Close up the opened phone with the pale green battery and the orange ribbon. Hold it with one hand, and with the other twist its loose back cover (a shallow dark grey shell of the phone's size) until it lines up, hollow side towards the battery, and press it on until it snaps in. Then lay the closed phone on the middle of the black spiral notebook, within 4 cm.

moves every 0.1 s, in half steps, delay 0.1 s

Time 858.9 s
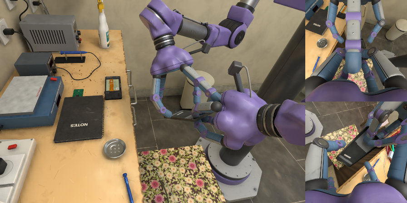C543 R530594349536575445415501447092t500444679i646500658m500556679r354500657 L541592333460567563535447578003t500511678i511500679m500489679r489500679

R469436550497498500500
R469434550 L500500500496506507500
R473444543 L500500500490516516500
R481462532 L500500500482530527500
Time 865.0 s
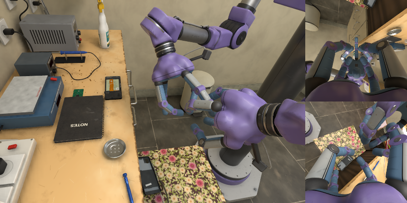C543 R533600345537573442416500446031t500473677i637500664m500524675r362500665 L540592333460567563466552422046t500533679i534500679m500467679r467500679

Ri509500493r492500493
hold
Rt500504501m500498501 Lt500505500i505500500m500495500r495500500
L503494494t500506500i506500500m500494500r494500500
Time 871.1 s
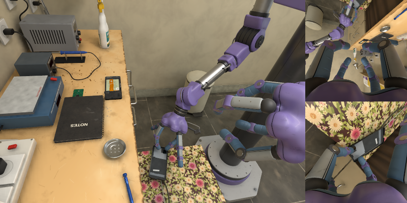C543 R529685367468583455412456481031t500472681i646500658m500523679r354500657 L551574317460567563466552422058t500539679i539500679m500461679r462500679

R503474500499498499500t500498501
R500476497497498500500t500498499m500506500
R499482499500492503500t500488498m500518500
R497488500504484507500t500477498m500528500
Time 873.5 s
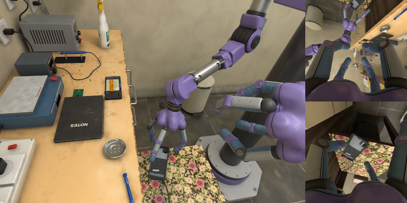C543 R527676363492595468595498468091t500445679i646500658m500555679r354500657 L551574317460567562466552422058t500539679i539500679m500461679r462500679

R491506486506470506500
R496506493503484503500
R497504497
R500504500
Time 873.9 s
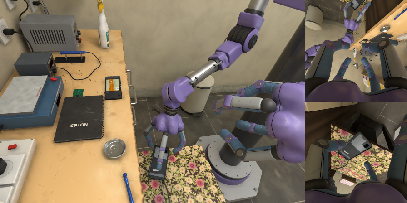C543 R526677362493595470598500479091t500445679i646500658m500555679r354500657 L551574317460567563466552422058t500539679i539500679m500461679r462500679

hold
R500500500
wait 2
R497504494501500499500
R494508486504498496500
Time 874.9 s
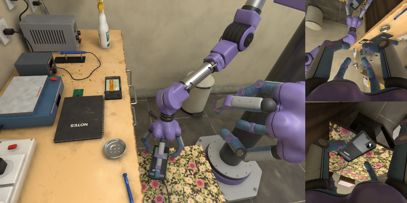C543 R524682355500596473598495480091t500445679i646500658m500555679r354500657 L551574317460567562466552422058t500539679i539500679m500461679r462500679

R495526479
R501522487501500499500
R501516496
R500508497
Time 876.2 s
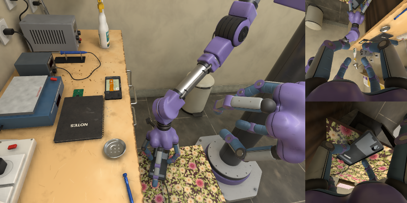C543 R523687352501597475598494481056t500464679i646500658m500540680r354500657 L551574317460567563466552422058t500539679i539500679m500461679r462500679

Rt500508495i496500503m500484493r504500503
Rt500514492i492500506m500476488r508500507
Rt500516492i492500506m500475488r508500506
Ri492500506r508500506
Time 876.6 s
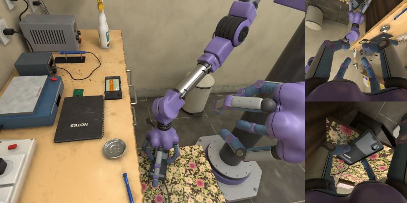C543 R523687352501597475598494481056t500464679i640500663m500539680r359500662 L551574317460567563466552422058t500539679i539500679m500461679r462500679

Rt500516493i492500506r508500506
Ri492500505r508500505
Ri492500505r508500505
Ri492500505r508500505
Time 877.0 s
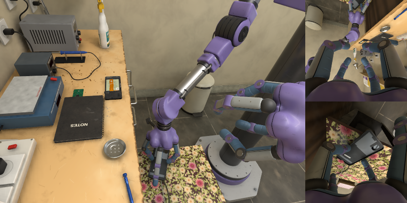C543 R523687352501597475598494481056t500464679i629500670m500539680r371500670 L551574317460567563466552422058t500539679i539500679m500461679r462500679

Ri492500505r508500505
Ri491500505r507500504
R500498503
R499494504
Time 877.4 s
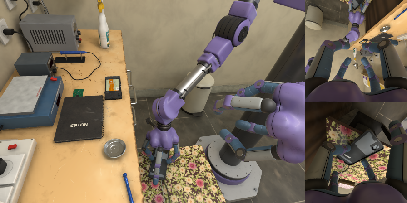C543 R523687352501597475598494481056t500464679i620500675m500539680r379500675 L551574317460567563466552422058t500539679i539500679m500461679r462500679

R502488507i497500501r502500501
R503478508497502500500
R509470514494504497500
R513460518493510493500
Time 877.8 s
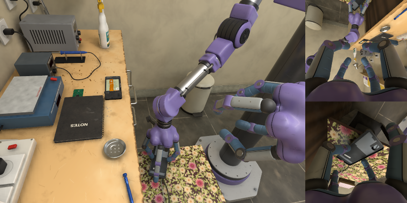C543 R524683354501596474598493480056t500464679i616500677m501539680r381500676 L551574317460567563466552422058t500539679i539500679m500461679r462500679

R522450518494518486500
R529442514495530476500
R531438508498540468500
R533434504501546462500
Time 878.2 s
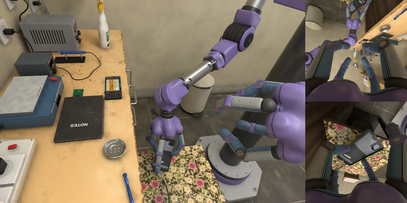C543 R529672357508595469591481464056t500464679i616500677m501539680r381500676 L551574317460567563466552422058t500539679i539500679m500461679r462500679

R533432501502550460500
R528428497503552459500
R525426497506552459500
R518426495509550462500
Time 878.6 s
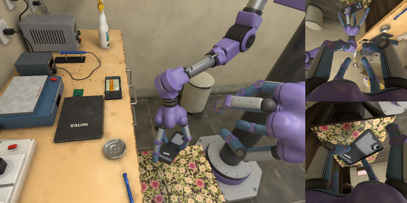C543 R537655357522591464559458431056t500464679i616500677m501539680r381500676 L551574317460567563466552422058t500539679i539500679m500461679r462500679

R514430497511548463500 L499498501
R508428494512548464500 L496496502
R504426493513550466500 L493492502499500499500
R500422492516552466500 L490490502
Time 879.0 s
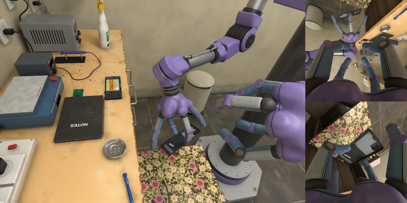C543 R539642356530588462525455415056t500464679i616500677m501539680r381500676 L550573317460567563466552422058t500539679i539500679m500461679r462500679

R496422490518554467500 L487486502497500497500
R490422487519554468500 L487486502
R487422485519556471500 L487486502496500499500
R481420485519556474500 L487488502
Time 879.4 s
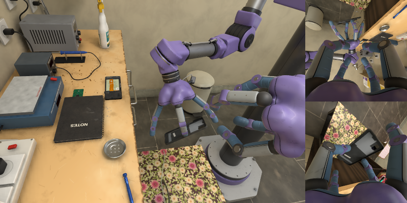C543 R538626354534586461480466408056t500464679i616500677m501539680r381500676 L548571317461569561467552421058t500539679i539500679m500461679r462500679

R477420484519556474500 L489488503
R474420484518554476500 L492490503499500499500
R471420481517554480500 L494494500
R473424482515550481500 L497496500
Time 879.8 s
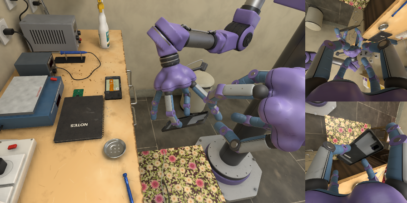C543 R533609350532585459440484421056t500464679i616500677m501539680r381500676 L546568318462570560467550420058t500539679i539500679m500461679r462500679

R474430481514548483500
R477444486510538487500
R484460490507526493500
R491478495504514496500
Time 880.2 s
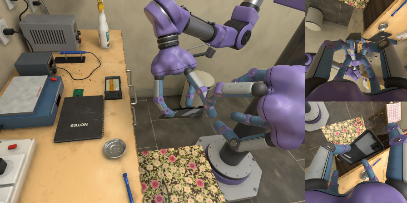C543 R528596347527586457418498443056t500464679i616500677m501539680r381500676 L546568318462570560467550420058t500539679i539500679m500461679r462500679

R496490496501506499500
hold
hold
hold
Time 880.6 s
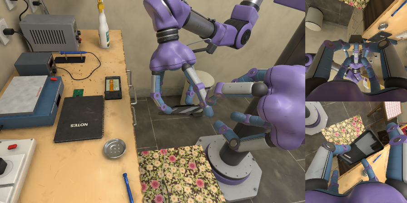C543 R527594346526586457415499447056t500464679i616500677m501539680r381500676 L546568318462570560467550420058t500539679i539500679m500461679r462500679

Rt500515493i499500500m499477489r501500500 L497506506
Rt500514494m499478490 L493512510
Rr501500500 L486524520
Rt500513495m500479491r502500501 L482532527t500494500i494500500m500505500r506500500
Rm500480491 L477544539t500488500i488500500m500511500r512500500
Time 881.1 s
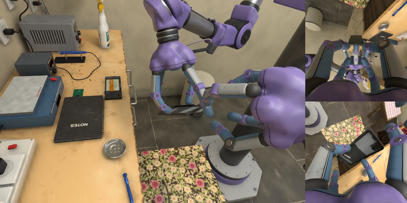C543 R527594346526586457415499447056t500464679i615500677m500539680r383500676 L544572321462570560467551420057t500539679i539500679m500462679r462500679

L473550543t500488500i488500500m500511500r512500500
Rr501500500 L474550542i489500500m500511500
Rt500512495 L477540536t500496499i494500498m500505498r506500498
L484532529t500497500i496500500m500504500r504500500
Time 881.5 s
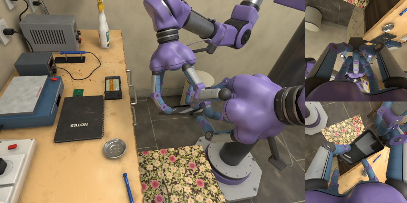C543 R527594346526586457415499447056t500463679i615500677m501539679r385500677 L538582329462570560467551420032t500526679i525500679m500474679r474500679

L488524521t500497499i495500498m500504498r505500498
L492516514t500493496i490500495m500510495r510500495
L495510509t500498499i498500499m500502499r502500499
Lt500496499i495500498m500505498r505500498
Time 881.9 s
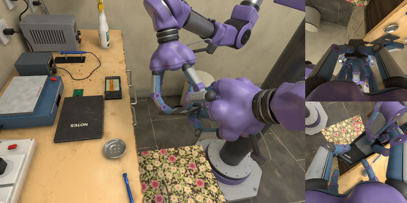C543 R527594346526586457415499447056t500463679i615500677m501539679r385500677 L536586333462570560467550420019t500520676i517500675m500481675r482500675

Lt500493497i491500495m500509496r510500495
L500500500t500504502i505500503m500494503r495500503
Lt500503501i503500502m500497502r497500502
Lt500499499i497500499m500502499r502500499
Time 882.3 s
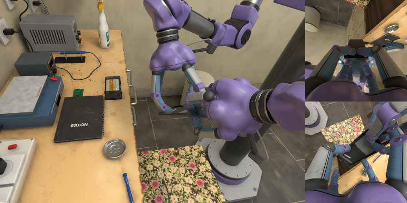C543 R527594346526586457415499447056t500463679i615500677m501539679r385500677 L536587334462570560467550420020t500520677i518500677m500481677r482500677

Lt500491495i487500493m500513493r513500493
Lt500500503i501500503m500499503r499500503
Li509500505r491500505
Lt500502504m500490505
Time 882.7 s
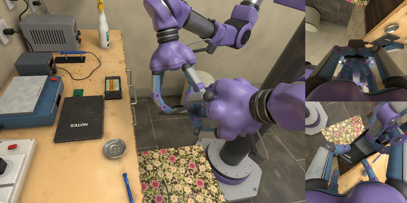C543 R527594346526586457415499447056t500463679i615500677m500539679r385500677 L536587334462570560467550420012t500517677i514501676m500485676r485500676

Lt500496501
Lt500494500
Lt500494499
Lt500494499
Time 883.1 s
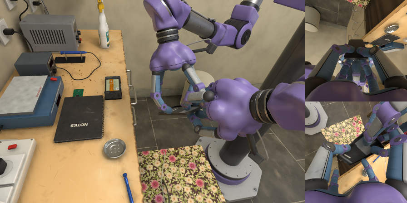C543 R527594346526586457415499447056t500463679i615500677m501539679r385500677 L536587334462570560467550420017t500514679i521501679m500477679r478500679

Lt500498499i498499499m500503499r502500499
R500500500501502499500 Lt500495497i491499496m500510496r509500496
Lt500491494i485500492m500516492r515500492
Lt500490493i484500491m500515491r515500491
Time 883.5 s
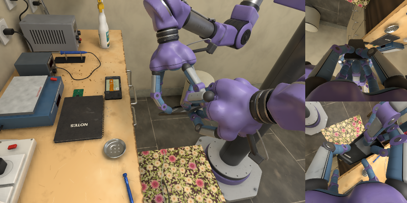C543 R527594346526586457415500448056t500463679i615500677m501539679r385500677 L536587334462570560467550420007t500509678i516500677m500483677r483500677

Lt500495497i494500497m501504497r506500497
Lm501503499r504501498
Lt500494497i495501497m501504498r505502498
Li494501497r506502497
Lt500493496m502505497
Li493501496m502506497r507502496
hold
Ri501500500m499482492 Lt500492496i492501496r508502496
Rt500505497i508500496m499490495r492500496 Lt500492495m502506497
Rt500492499i517500491m499506499r480500489 Lr508503496
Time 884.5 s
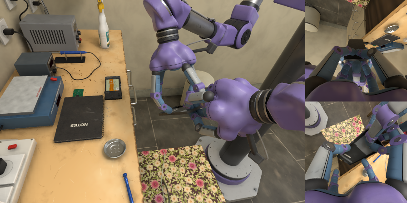C543 R527594346526586457415500448056t500463679i616500677m501538679r384500677 L535587334462570560467550420002t500508677i512499675m499486675r486500675

Rt500483500i523500486m499516500r481500489 Lt500492495i492501495m502507496r509503495
Rt500482501m499520501r480500487 Li491501495
Rt500490501i513500490m500513501r486500489 Lt500491495
Rt500497500i509500493m500505500 Lm502507496r510504495
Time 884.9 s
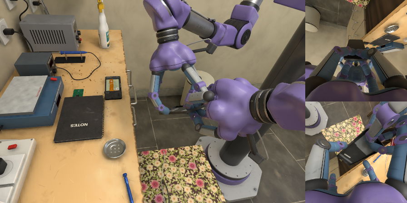C543 R527594346526586457415500448088t500445679i639500663m500554679r360500663 L536587334462570560467550420002t500508677i512499675m500486675r486499675

hold
R500498500i502500498
R497494506
R493486513
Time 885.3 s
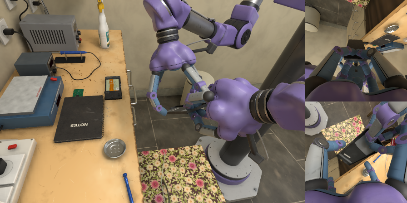C543 R527593347526586457415500448092t500444679i645500658m500556679r354500658 L536587334462570560467550420002t500508677i512499675m500486675r486499676

R485474524494500497500 Lt500491494i491501494r510505494
R475462534491498495500
R466450550484498490500
R460442559480498486500 L500500500501498499500
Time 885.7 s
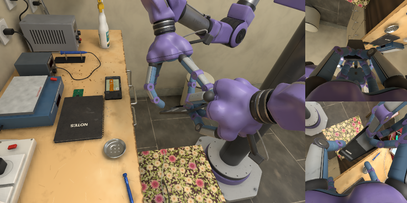C543 R524587352529584453415500447092t500444679i646500657m500556679r354500657 L536587334462570560467550420002t500508677i512499675m500486675r486500676

R462446557478498485500 L500500500504492493500
R467454546481498488500 L500500500510482484500
R478470532487500490500 L500500500519466471500t500490494r510506494
R488484519491500495500 L500500500526452458500
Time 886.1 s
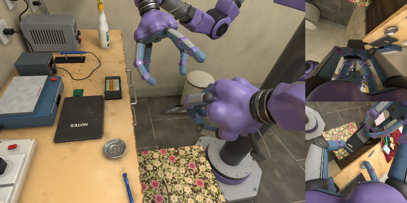C543 R516575363536573442415500447092t500444679i646500657m500556679r354500657 L536587334462570560484559421002t500508677i512499675m500486675r486500676

R496494507 L500500500531442450500
L500500500534434444500
R500500500 L500500500537432441500m502506497
L500500500538432443500
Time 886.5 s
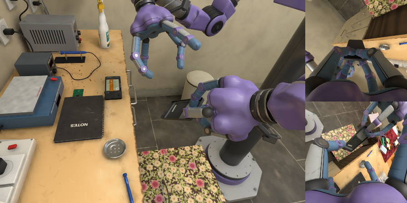C543 R516575364537571441416500447092t500444679i646500657m500556679r354500657 L536587333462571560536571439002t500508677i512499675m500486675r486500676

L499500499538432443500
L500500500537432441500
L500500500538432440500
L500500500537430441500m502505497r509507494
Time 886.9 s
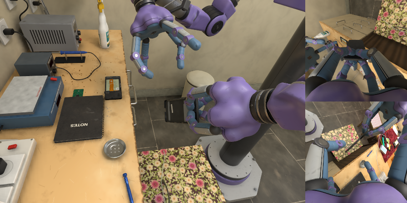C543 R516575364537571441415500447092t500444679i646500657m500556679r354500657 L536587334462570560586551495002t500508677i512499675m500486675r486500676

L500500500537430441500
R500502500 L500500500538432443500
R503504497 L500500500538432443500
R507512490 L500500500538432443500
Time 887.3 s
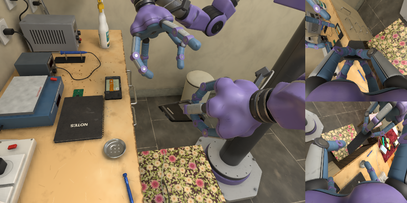C543 R516575364537571441415500447092t500444679i646500657m500556679r354500657 L536587333462570560590512543002t500508677i512499675m500486675r486500675

R511520483 L500500500537432441500
R518536470 L500500500536436445500
R525550460 L500500500531440450500
R530556454 L500500500525454463500
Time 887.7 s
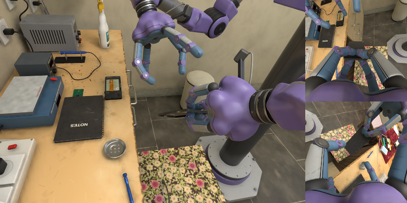C543 R519581359537571441416500446092t500444679i646500657m500556679r354500657 L535587334462570560555465576002t500508677i512499675m500486675r486500675

R530554454 L500500500516470474500t501489493m502504498r509508494
R525544463 L500500500510486487500
R516532474
R508518486
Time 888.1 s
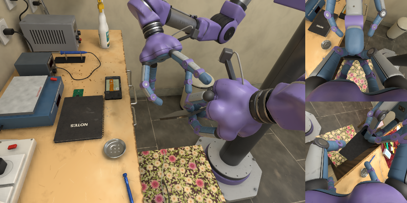C543 R524591351538571441416500446092t500444679i646500657m500556679r354500657 L535587334462570560533449580002t500508677i512499675m500486675r486500675

R504508493
hold
hold
R503504497499500499500
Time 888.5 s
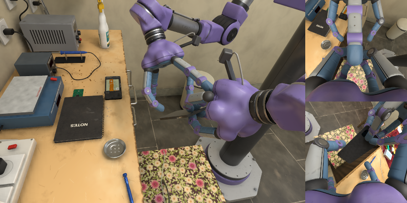C543 R525593349537571441416500447092t500444679i646500657m500556679r354500657 L535587334462570560533449580002t500508677i512499675m500486675r486500675

R506508494
R508514489497502497500
R510518484494502497500
R511522483493502496500
